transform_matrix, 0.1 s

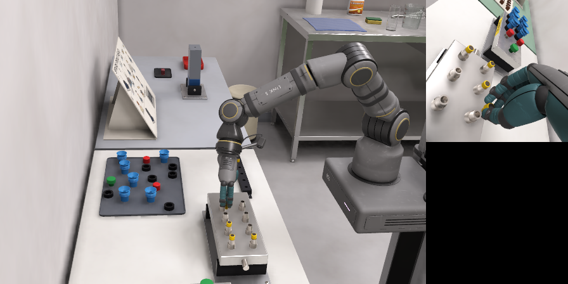R 521 170 135, 0 -1 -100, 31 95 -1, 5, tips 13 32 105, 20 49 105, 5 49 105. Base. Camera 720 1181 812, -14 -88 -45, -99 13 5
matrix: -0.952 0.308 -0.004 0.521 0.308 0.952 -0.005 0.170 0.002 -0.006 -1.000 0.135; gripper: 0.005; thumb: 0.013 0.032 0.105; index: 0.020 0.049 0.105; middle: 0.005 0.049 0.105
base: 0.000 0.000 0.000

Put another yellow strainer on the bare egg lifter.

matrix: -0.952 0.308 -0.004 0.520 0.308 0.952 -0.005 0.168 0.002 -0.006 -1.000 0.130; gripper: 0.000; thumb: 0.014 0.040 0.102; index: 0.019 0.045 0.104; middle: 0.005 0.044 0.103
